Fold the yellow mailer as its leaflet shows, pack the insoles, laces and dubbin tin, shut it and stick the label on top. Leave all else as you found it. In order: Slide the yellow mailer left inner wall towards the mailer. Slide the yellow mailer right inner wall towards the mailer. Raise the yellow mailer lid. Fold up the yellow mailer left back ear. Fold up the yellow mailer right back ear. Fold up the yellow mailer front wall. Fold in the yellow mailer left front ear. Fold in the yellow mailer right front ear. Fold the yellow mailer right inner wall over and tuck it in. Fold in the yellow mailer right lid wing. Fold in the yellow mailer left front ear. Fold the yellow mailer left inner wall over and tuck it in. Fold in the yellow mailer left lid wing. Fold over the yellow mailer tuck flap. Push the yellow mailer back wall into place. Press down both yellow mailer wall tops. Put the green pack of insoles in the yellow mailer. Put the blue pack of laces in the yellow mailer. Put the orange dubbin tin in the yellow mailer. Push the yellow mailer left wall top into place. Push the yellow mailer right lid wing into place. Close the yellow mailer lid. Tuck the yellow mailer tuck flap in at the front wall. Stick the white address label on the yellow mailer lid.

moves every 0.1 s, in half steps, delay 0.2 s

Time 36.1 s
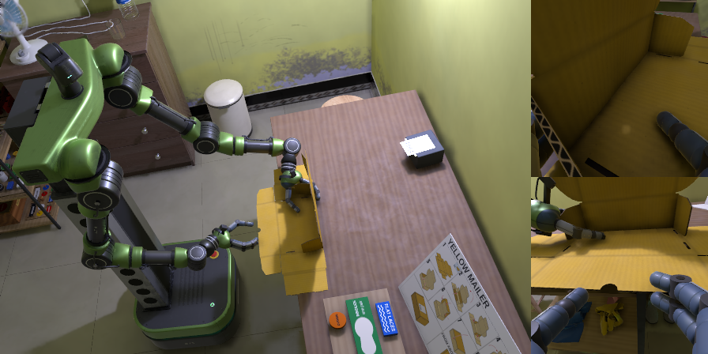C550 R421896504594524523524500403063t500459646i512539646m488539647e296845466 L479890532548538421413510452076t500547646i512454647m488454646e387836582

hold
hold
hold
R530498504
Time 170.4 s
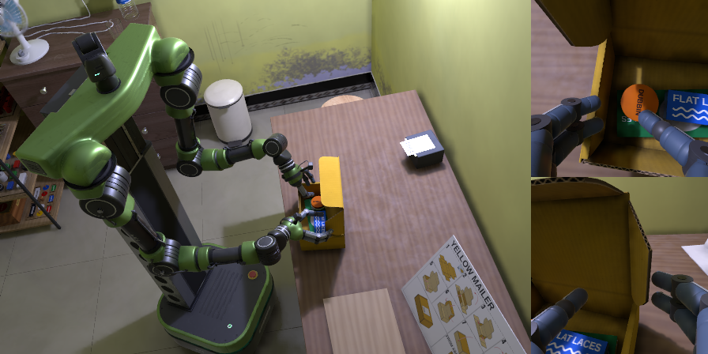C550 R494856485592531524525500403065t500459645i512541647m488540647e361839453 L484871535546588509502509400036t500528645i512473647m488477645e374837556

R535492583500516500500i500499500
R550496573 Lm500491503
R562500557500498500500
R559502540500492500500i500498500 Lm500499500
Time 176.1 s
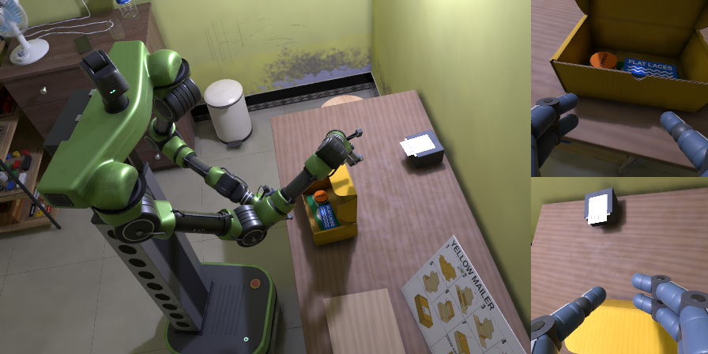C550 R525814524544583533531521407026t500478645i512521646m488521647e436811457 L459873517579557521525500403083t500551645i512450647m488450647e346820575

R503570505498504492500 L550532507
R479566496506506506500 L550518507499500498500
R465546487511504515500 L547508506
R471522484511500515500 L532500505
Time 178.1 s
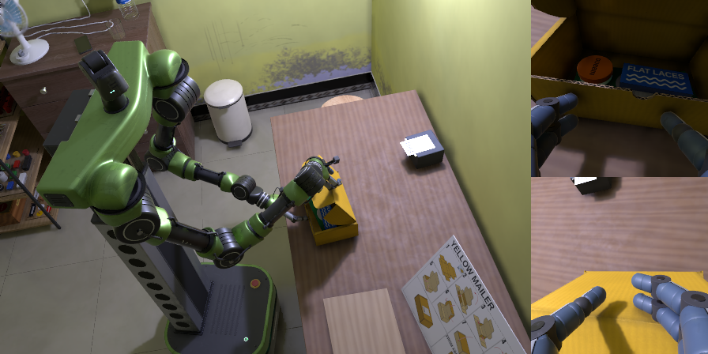C550 R503840519543583534531522407026t500478645i512521646m488521647e412829449 L473880520579557520525500403084t500551645i512450647m488450647e347827558

R441548489 L497496499
R464534493 L479486496
R482518496 L459468493
R495504498 L445444492
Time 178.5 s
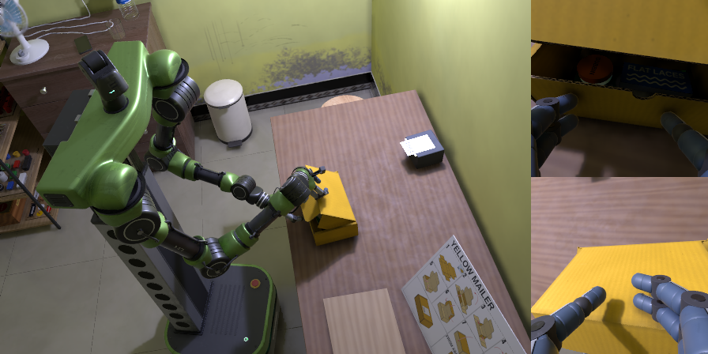C550 R492849517543584534530522407026t500478645i512521646m488521647e401834444 L472880519579557521525500403084t500551645i512450647m488450647e347827559

L445424492
L462416494
L479424496
L492450498
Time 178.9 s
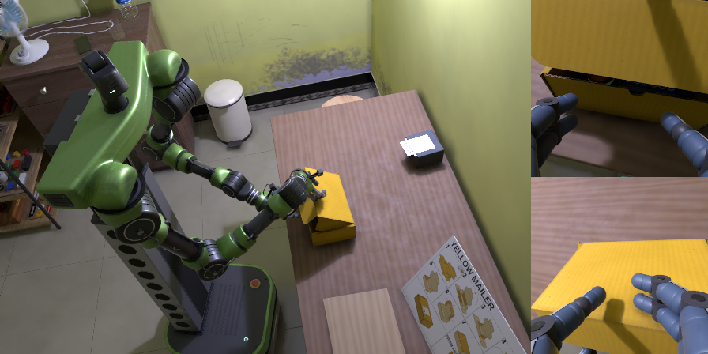C550 R492849517543584534530522407026t500478645i512521646m488521647e400834444 L464868518579557520525500403084t500551645i512450647m488450647e343821570

L497476499
hold
hold
hold
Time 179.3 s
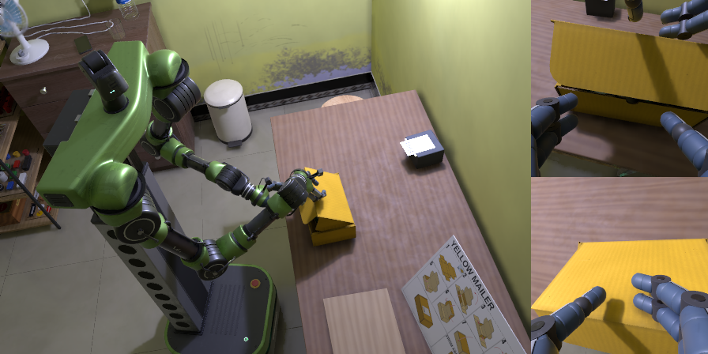C550 R492849517543584534530522407026t500478645i512521646m488521647e401834444 L463862518579557520525500403084t500551645i512450647m488450647e343821571

R497500502500504500500 L515496506500502500500
R496500505500506500500 L531492510500504500500
R495500503500506500500 L543490515500504500500
L546490513500506500500
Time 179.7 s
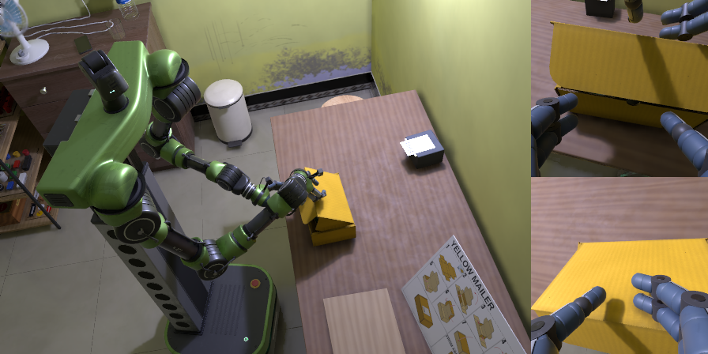C550 R492849517543584533529522407026t500478645i512521646m488521647e400834444 L465862519579557520524500403084t500551645i512450647m488450647e342821567

L543498511
L539508508
L535512506
R496500500 L532512505
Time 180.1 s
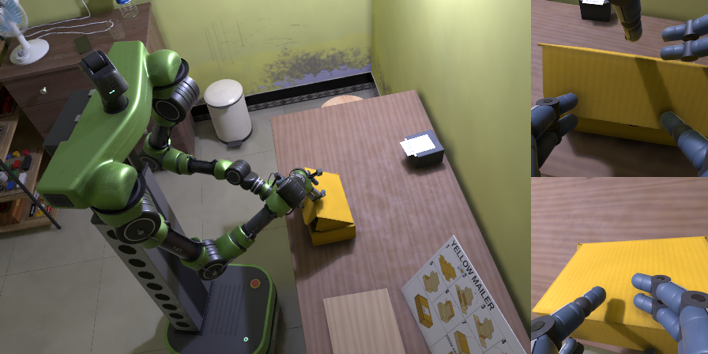C550 R491849517544584533528522406026t500478645i512521646m488521647e400834444 L473861521580557518522500402084t500551645i512450647m488450647e343825555

R493506499 L520514503
R487514498 L504518500
R485518497 L496520500
R485518497 L493516499
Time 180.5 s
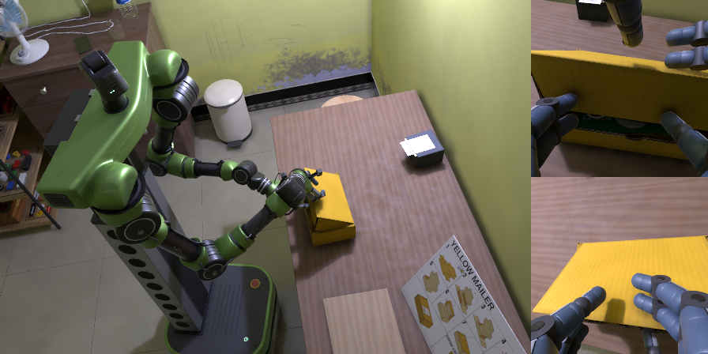C550 R491850517544584533528522406026t500478645i512521646m488521647e399835444 L477864521580558518522500402084t500551645i512450647m488450647e346827552

R486518499 L493512499
R486520499 L492510498
R486520499 L492508498
R487518498m500499500 L490508499
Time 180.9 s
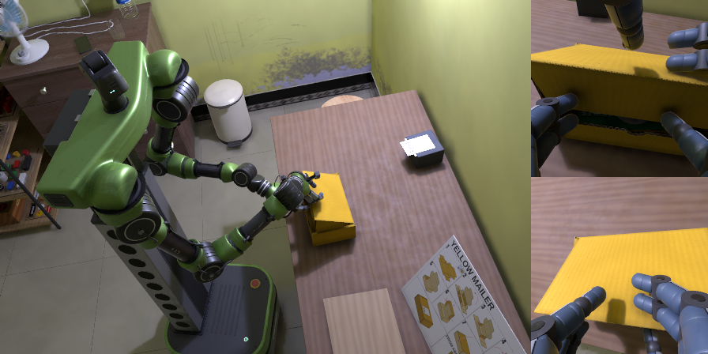C550 R489854517544584533528522406026t500478645i512521646m488521647e396836443 L476867521580557518522500402084t500551645i512450647m488450647e345827553

R489516497 L483504498
R490514499 L476502498t500499500
L468516495
R495504498 L465534494
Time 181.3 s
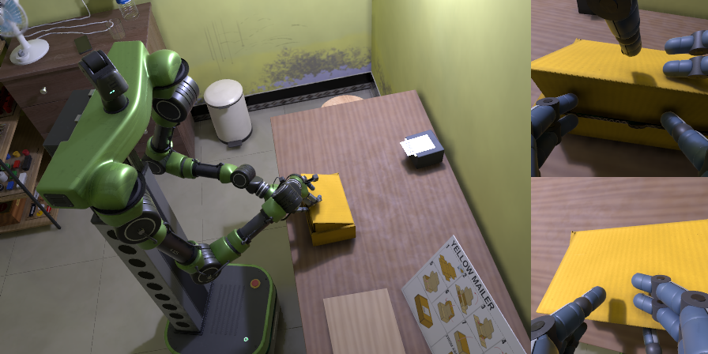C550 R487857517544584533528522406026t500478645i512521646m488521647e395836442 L473868521580557518522500402083t500551645i512450647m488450647e344826555

R496504497 L479554496
R495508498 L500562500t500501500
R493514499 L514550501
R493516499 L517532502
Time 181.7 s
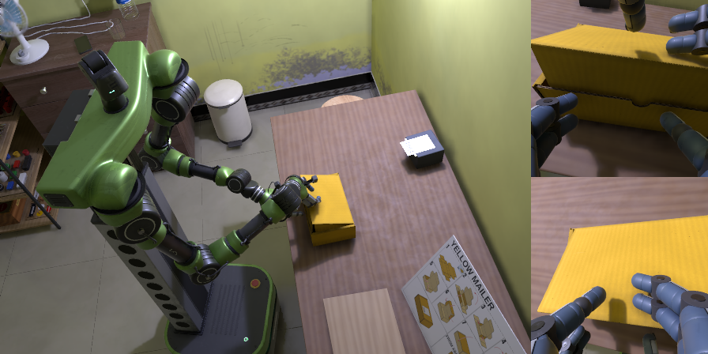C550 R486858517544584533528522406026t500478645i512521646m488520647e394836441 L470877521580557518522500402083t500551645i512450647m488450647e343825558

R495512498 L509514500
hold
Rm500501500
Lt500499500
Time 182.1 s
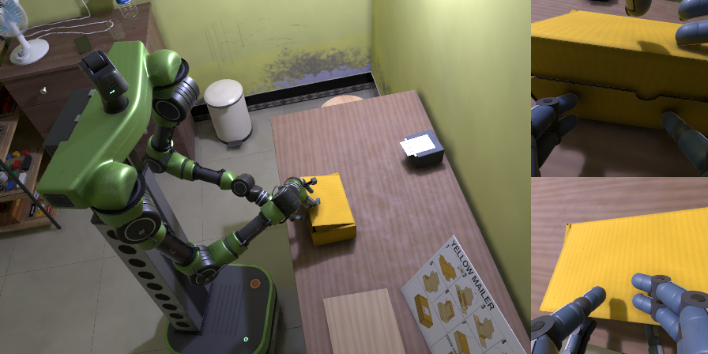C550 R486860517544584533528522406026t500478645i512521646m488520646e393837441 L472880521580557518522500402084t500552645i512450647m488450647e345826555

L500500500
R497502499
R494512497
R490526494500498500500m500502501
R488536495
R491540496
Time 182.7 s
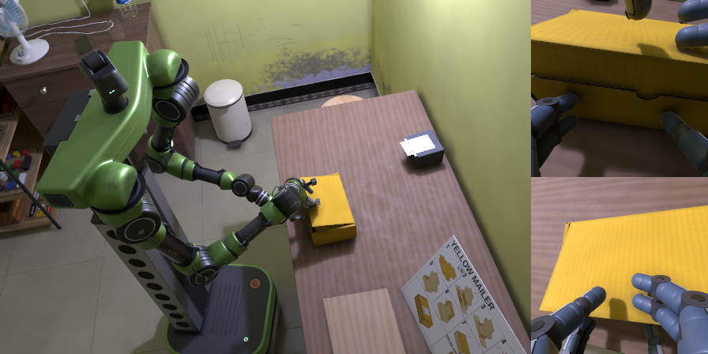C550 R485862516544584533528522407026t500478645i512521646m488520646e392837440 L472880521580557518522500402084t500551645i512450647m488450647e345826555

R495536498
R495530498
R497520499m500503501
R497506499 L497496499
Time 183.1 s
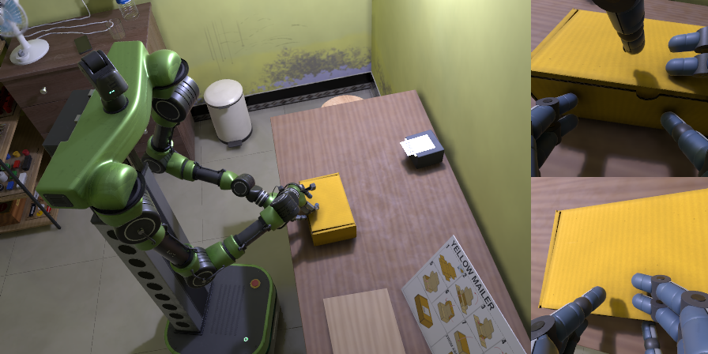C550 R484868516544584533528522407026t500478645i512521646m488520646e390837440 L472880521580557518522500402084t500551645i512450647m488450647e345826555

R497482499 L479482496t500499501
R497458499m500503501 L457466492
R500440500m500501500 L440456487500498500500t500501500
R498436501m500499499 L439452488t500501500
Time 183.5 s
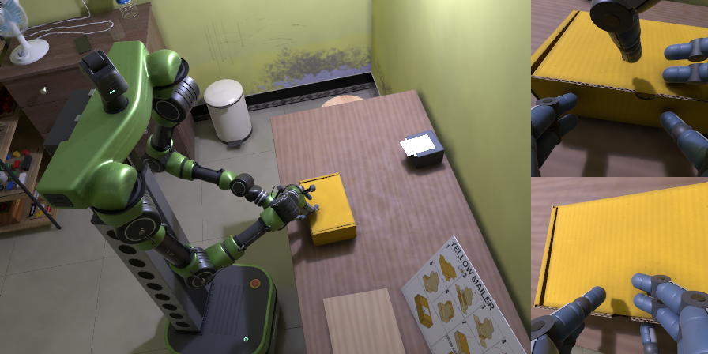C550 R484867516543584533528522407027t500478645i512521646m488522647e390837439 L469878520580558518522500402083t500550646i512450647m488450647e343825558

R498456501 L458466491
R500476500 L479482496
hold
hold
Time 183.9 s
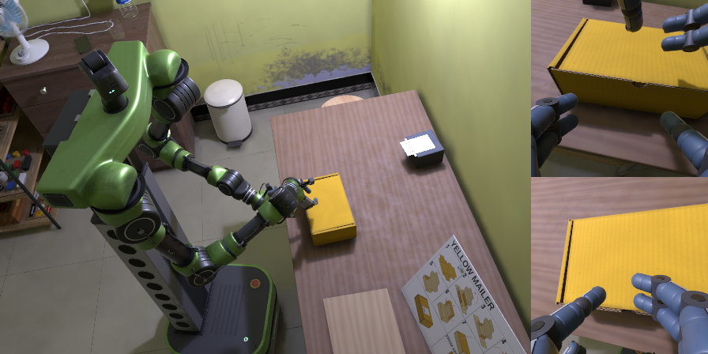C550 R484858516543584533528522407026t500478645i512521646m488521646e392837440 L461872519580558518523500403084t500551646i512450647m488450647e341820569

hold
R519506485493502508500t500496500i500504500m500504500 L520484503511500499500t500497500i500504500m500504500
R543512471486502519500 L546468509522498502500t500489500i500512500m500511500
R576514444476504534500t500497500 L584450519537496505500m500511500
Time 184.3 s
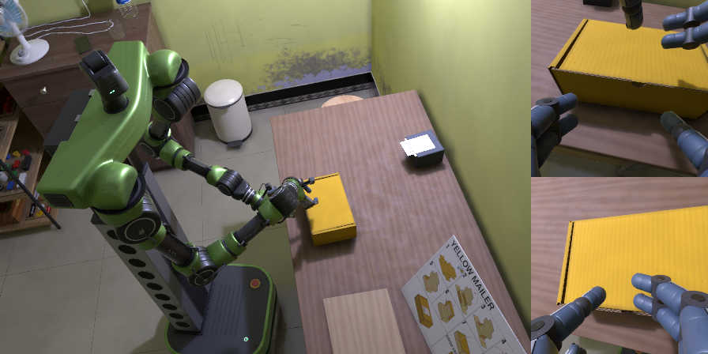C550 R486859515542585531527521406030t500476645i512522647m488523646e393837441 L463870519580557520523503403081t500550646i512452647m488452647e342821569

R595508420468506545500 L612446532548496508500t500489500i500512500m500512500
R598492397464508550500 L629448543553500509500t500489500i500512500m500512500
R587478390464508550500 L637456549553504509500t500488500i500512500m500512500
R563468403469508543500 L639466553551508508500t500488500i500512500m500512500
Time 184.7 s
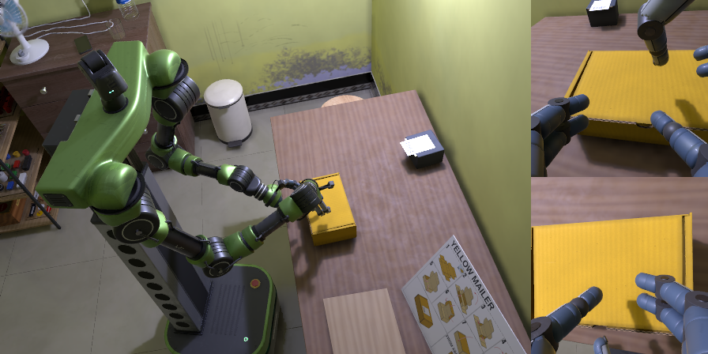C550 R499861503522596516521511403034t500474645i512524647m488525646e413829446 L479863524578553534524526406056t500538646i512465647m488465647e353830556

R539468423476506532500 L639474556547512506500t500487500i500513500m500513500
R519478455487504518500 L640476557542516506500t500496499i500503499m500503499
R506488478 L639476560541520507500t500487496i500510497m500510497
L638472563542522506500t500497499i500502499m500502499
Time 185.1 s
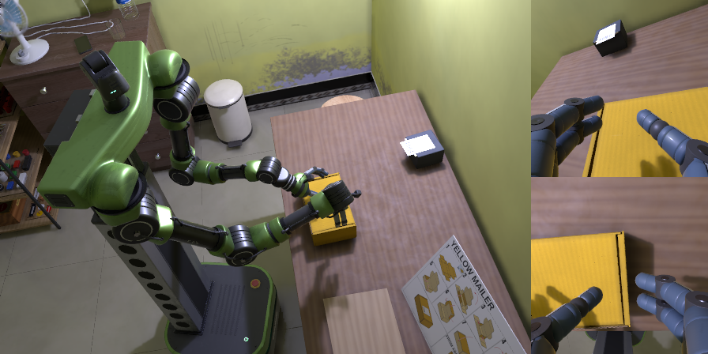C550 R508856488501600501516501401034t500474645i512525647m488525646e429820447 L504858534578545543516553417029t500524646i512478647m488478647e374838543

L636470566545524507500t500488496i500509498m500510498
L631478571551528508500t500501502i500500502m500500502
L630488576555532513500t500496499i500503500m500503500
L625508584556536519500t500488496i500509497m500509497
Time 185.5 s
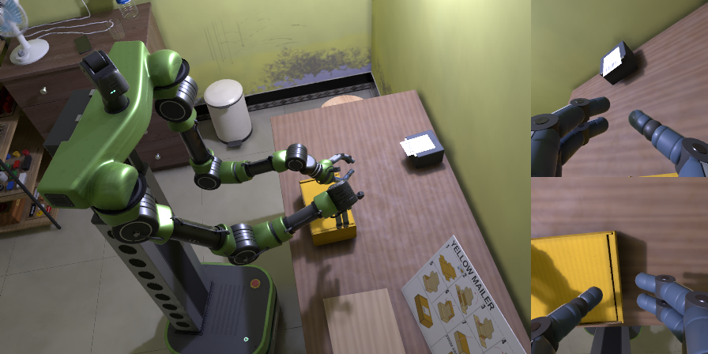C550 R508856488500600500516500401034t500474645i512525647m488525646e430819447 L529853545583536543502574433014t500515643i512484645m488484645e398839539

L620522591557538523500t500502501i500499500m500499500
L609536597552540528500
L596542598547542531500
L574538587537538530500i500497501m500497501
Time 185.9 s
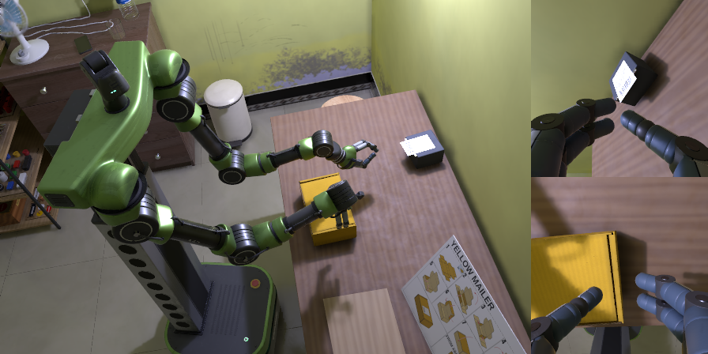C550 R508856488500600500516500401034t500474645i512525647m488525646e429819447 L551856561587534535480591463012t500515644i512485645m488485645e420834542

L550530568528530526500i500499501
L525518541518518515500
hold
hold
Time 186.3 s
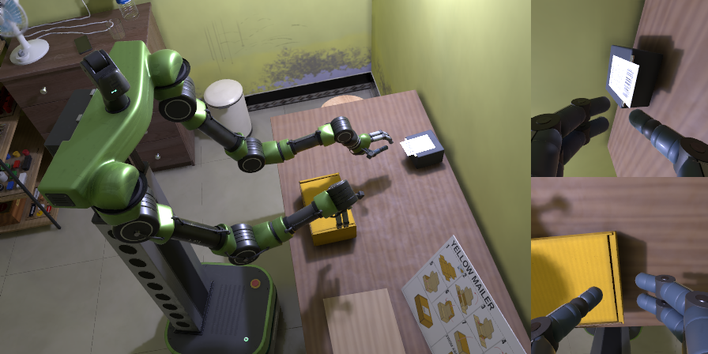C550 R508856488500600500516500401034t500474645i512525647m488525646e429819447 L562863574587541525461591487019t500518645i512482647m488482646e434828547

hold
hold
L499498498
hold
L509510500502502495500
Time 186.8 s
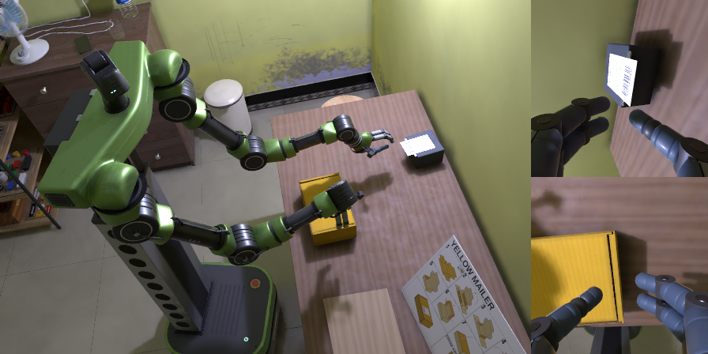C550 R508856488500600500516500401034t500474645i512525647m488525646e429819447 L562863575587542525460591488019t500518645i512482647m488482646e435827548

L525530500504502486500
L544552501506504478500
L556564501508504473500
L556556501506504474500
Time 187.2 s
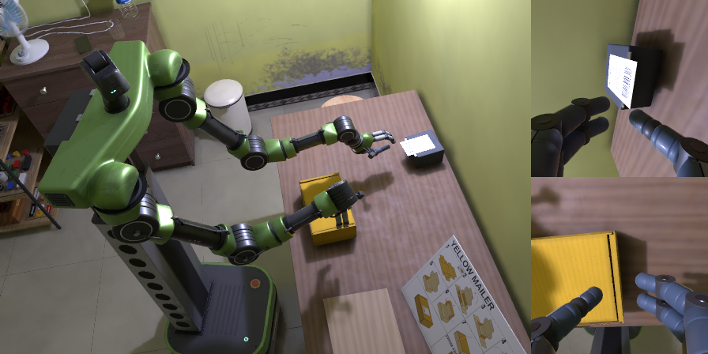C550 R508856488500600500516500401034t500474645i512525647m488525646e429819447 L565866575589538525464593490019t500518645i512482647m488482646e436826548

L546538504505502481500
L540516505
L536504507502500495500
L529498507
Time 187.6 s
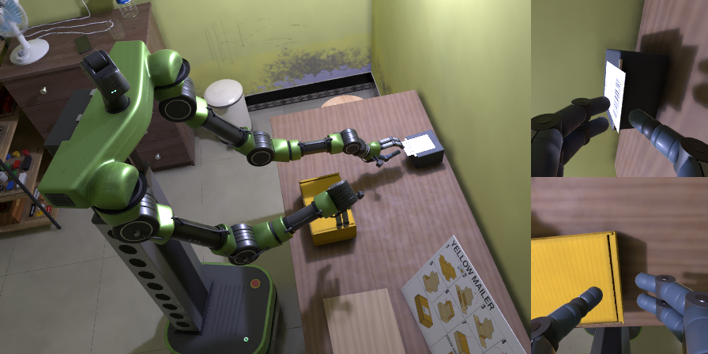C550 R508856488500600500516500401034t500474645i512525647m488525646e429819447 L575875576594524524477597494019t500518645i512482647m488482646e444821549

hold
hold
hold
hold
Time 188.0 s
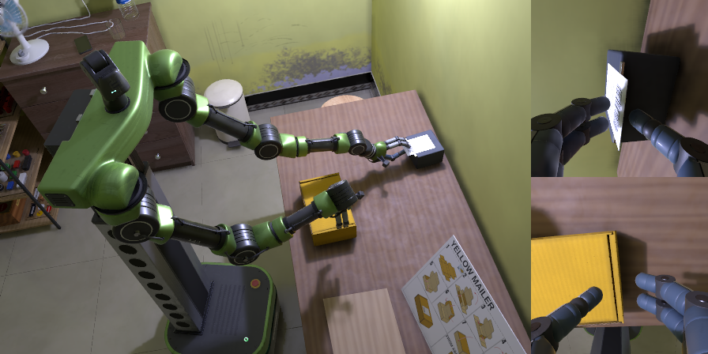C550 R508856488500600500516500401034t500474645i512525647m488525646e429819447 L579876577594523524478597494019t500518645i512482647m488482646e450817550

hold
hold
R499498498
hold
L498496497
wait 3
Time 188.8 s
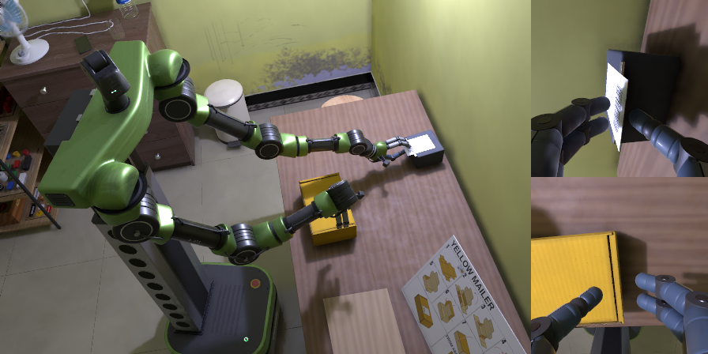C550 R508856488500600500516500401034t500474645i512525647m488525646e429819447 L580876577594523524478597494019t500518645i512482647m488482646e450816550

Lt500497500i500504500m500503500
Lt500496500i500505500m500504500
Lt500496500i500505500m500504500
Lt500496500i500505500m500504500
Lt500496500i500505500m500504500
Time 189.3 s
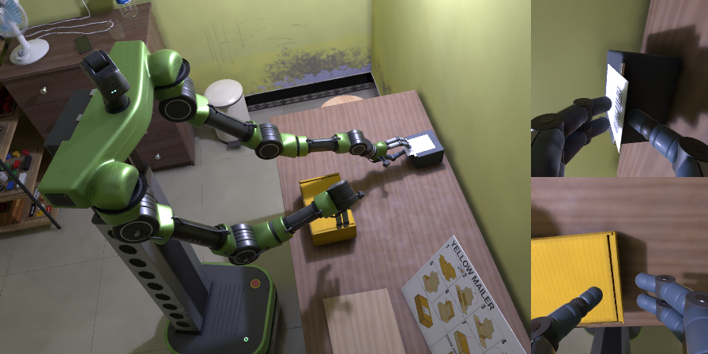C550 R508856488500600500516500401034t500474645i512525647m488525646e429819447 L580876577594523524478597494012t500515645i512486647m488485646e450816550

Lt500496500i500505500m500504500
Lt500496500i500506500m500504500
Lt500496500i500506499m500504500
Lt500496500i500504499m500504500
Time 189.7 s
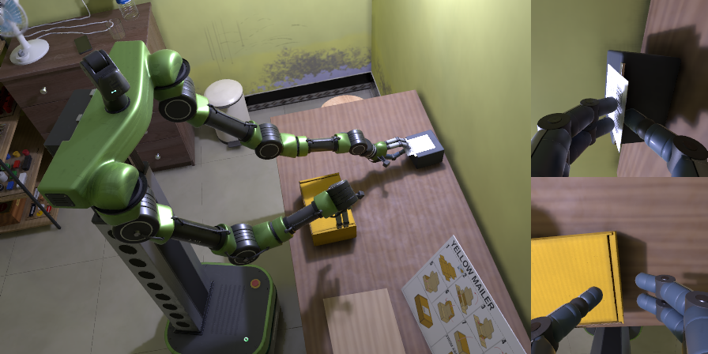C550 R508856488500600500516500401034t500474645i512525647m488525646e429819447 L580876577594523524478597494002t500511645i512492647m488490646e450816550

Lt500496500i500501499m500504500
Lt500496498i500504498m500503499
Lt500486493i500513494m500510495
L497498499t500478486i500521489m500518490
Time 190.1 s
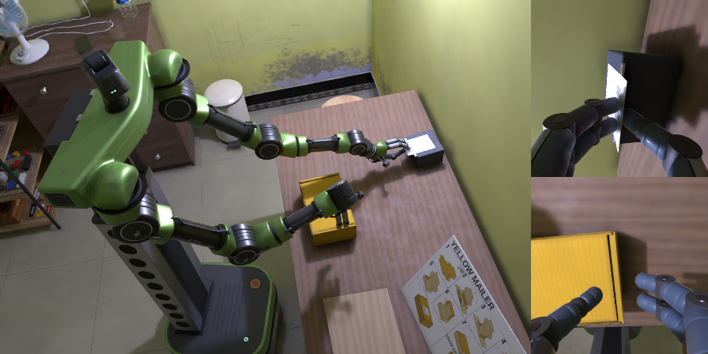C550 R508856488500600500516500401034t500474645i512525647m488525646e429819447 L579875577594523524478597494000t500508646i512492647m488492647e450817550

Lt500475484i500523488m500520489
hold
L492500498
Lt500477486
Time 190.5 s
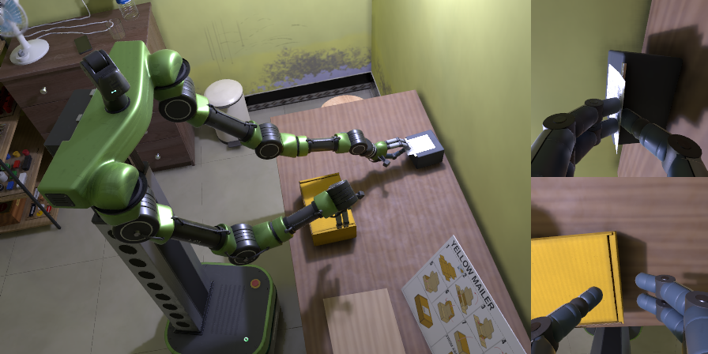C550 R508856488500600500516500401034t500474645i512525647m488525646e429819447 L580875577594522524479597494000t500506644i512494646m488494646e450816550

L488500495
L484498495
L481500495
L476500493
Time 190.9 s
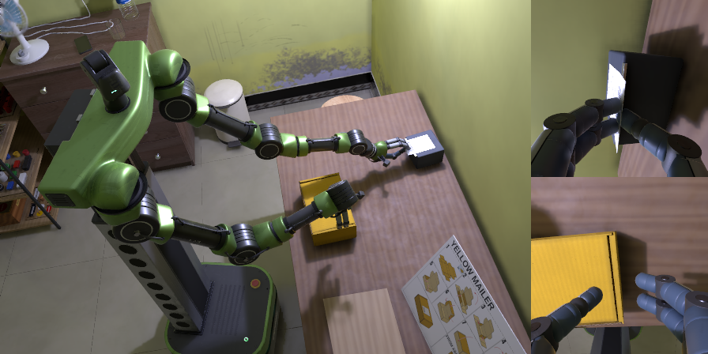C550 R508856488500600500516500401034t500474645i512525647m488525646e429819447 L580875577594522524479598494000t500506644i512494646m488494645e449817550

L473498492
L473498492
L463496491t500479487i500523487m500520489
L449492487
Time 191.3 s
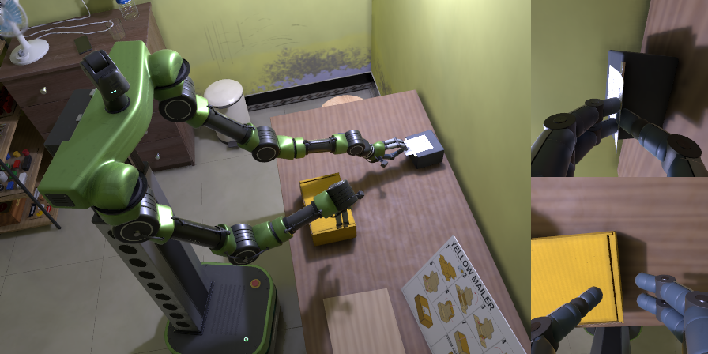C550 R508856488500600500516500401034t500474645i512525647m488525646e429819447 L576875576594522524478597494000t500505643i512493647m488493646e445821549

L428476481t500481489i500525486m500521488
L413454475t500485493i500526485m500524486
L405432473
L405418469496502497500
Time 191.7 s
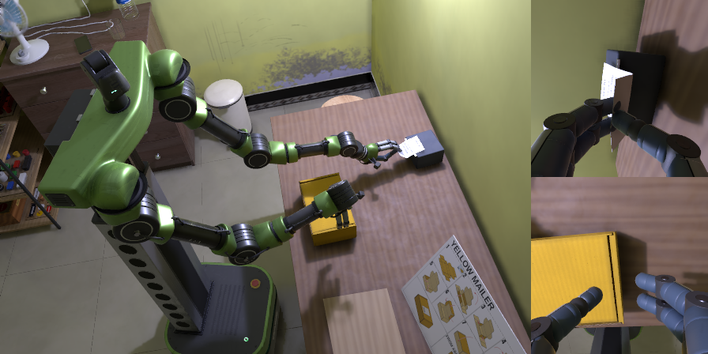C550 R508856488500600500516500401034t500474645i512525647m488525646e430819447 L567873574594523524478597494000t500501640i512493647m488492647e431829547

L408422446483506498500
L412436416469510499500t500486493i500527484m500525485
L416450387471512505500
L418460369484514511500
